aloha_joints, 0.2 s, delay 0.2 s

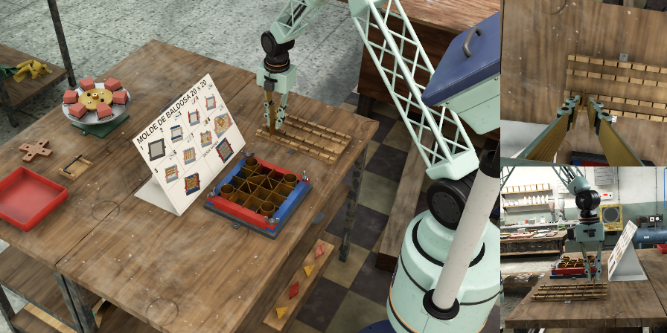R joints 23 45 100 0 35 66, 763 -308 69, 0 0 -100, -100 -1 0, 20. Torso joints 166. Base. Camera -54 1171 1403, 39 -62 -68, -85 -53 0
[0.399, 0.777, 1.750, 0.005, 0.614, 1.159, 0.11, 0.166, 0.000, 0.000, 0.000]

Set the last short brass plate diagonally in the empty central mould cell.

[0.399, 0.777, 1.749, 0.005, 0.616, 1.159, 0.01, 0.166, 0.000, 0.000, 0.000]
